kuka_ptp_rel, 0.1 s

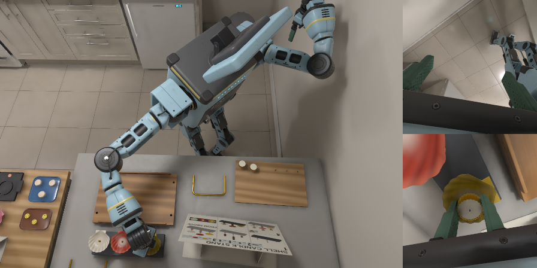R joints 91 94 -88 82 -87 77 140, 329 -679 96, 0 0 -100, -46 89 0, 34. L joints 118 5 49 130 53 110 34, 130 477 374, -1 0 -100, 0 -100 0, 110. Torso joints 481. Base. Camera 591 -582 1378, -34 30 -89, 69 73 -2

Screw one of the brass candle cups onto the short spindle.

R: PTP_REL {A1 -0.45, A2 0.01, A3 0.33, A4 0.03, A5 0.06, A6 -0.11, A7 5.90}
R: GRIP(49.4)
